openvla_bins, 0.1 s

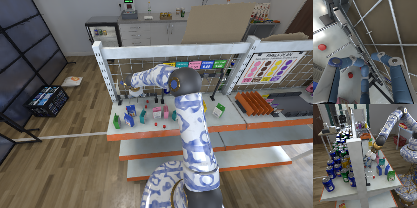R -132 -72 871, -6 17 98, 81 -57 15, 15, tips 0 -10 133, 23 13 147, -9 6 132. Base. Camera 682, 0 -68 -73

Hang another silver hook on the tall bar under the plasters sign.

128 128 129 128 128 128 28 128 128 128 128 128 128 128 128 128 128 128 128
